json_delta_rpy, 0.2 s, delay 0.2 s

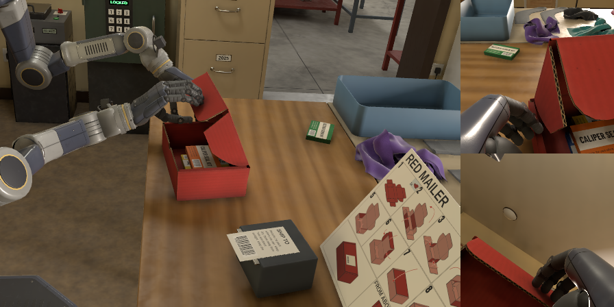R 549 -19 177, 94 11 -32, 32 4 95, 47, tips 15 16 124, 20 78 125, 4 79 125, -12 74 121, -28 74 109. L 554 111 90, 8 -59 -81, -98 -21 6, 49, tips 16 -15 124, 21 -78 125, 4 -79 126, -12 -78 121, -28 -80 109. Base. Camera 447 -1111 675, 16 86 -49, 99 -13 9

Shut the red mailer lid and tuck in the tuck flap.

{"right": {"position": {"x": -14.5, "y": -1.9, "z": -19.3}, "rotation": {"roll": -0.7, "pitch": 6.6, "yaw": -0.1}, "grip": 0.46, "index": {"index_x": -0.3, "index_y": -5.8, "index_z": 1.8}, "middle": {"middle_x": -0.1, "middle_y": -2.6, "middle_z": 0.4}}, "left": {"grip": 0.35}}
